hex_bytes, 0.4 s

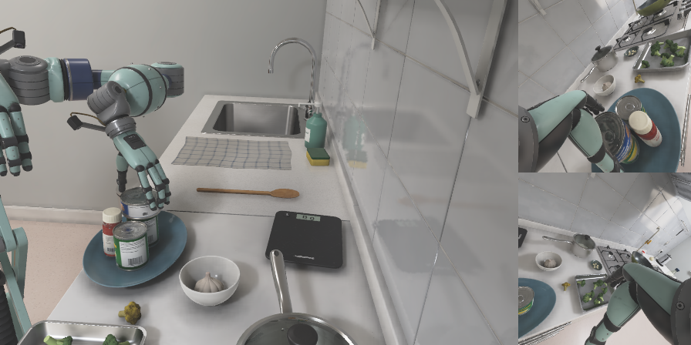R -381 255 619, 0 100 0, 67 0 -74, 96, tips 15 -12 123, 21 106 124, 4 106 125, -13 107 122. L -248 429 820, 0 100 1, -79 -1 61, 96, tips 15 12 123, 21 -104 125, 4 -106 125, -12 -106 122. Camera 555, 2 40 91, 100 -4 0

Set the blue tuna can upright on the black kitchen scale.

8008008008008008000008008008008008008008008008008008008008078018488008008002198017918097FF8668067FF86080080085A801
